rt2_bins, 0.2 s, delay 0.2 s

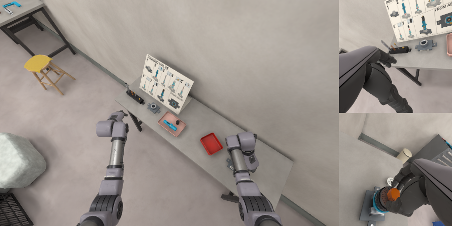R 331 -453 136, 0 0 -100, -87 -48 0, 35, tips 15 22 124, 23 72 125, 5 72 125, -11 40 66, -27 38 59. L 571 262 217, 0 0 -100, -100 0 0, 96, tips 15 12 123, 26 -105 124, 5 -106 125, -16 -106 122, -40 -102 103. Base. Camera 223 -2 1034, 45 -2 -89, -4 -100 0

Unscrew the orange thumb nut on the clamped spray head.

0 128 128 128 128 128 129 166 128 130 128 128 127 128 128 126 128 128 128 128 128 128 128 128 128 128 128 128 128 0 128 128 128 128 128 128 128 128 128 128 128 128 128 128 128 128 128 128
